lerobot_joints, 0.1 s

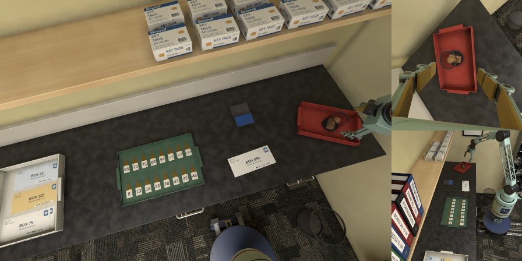R joints 137 25 96 1 37 -92, -601 -592 1120, -26 -26 -93, 68 64 -37, 113. Torso joints 41. Camera 142 -433 1900, -6 -39 -92, -96 28 -6
{"j1.pos": 137.2, "j2.pos": 25.0, "j3.pos": 96.3, "j4.pos": 1.5, "j5.pos": 37.0, "j6.pos": -91.6, "grip.pos": 64, "t1.pos": 41.1}

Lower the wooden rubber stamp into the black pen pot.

{"j1.pos": 137.2, "j2.pos": 24.2, "j3.pos": 97.2, "j4.pos": 1.5, "j5.pos": 36.8, "j6.pos": -91.7, "grip.pos": 87, "t1.pos": 41.0}
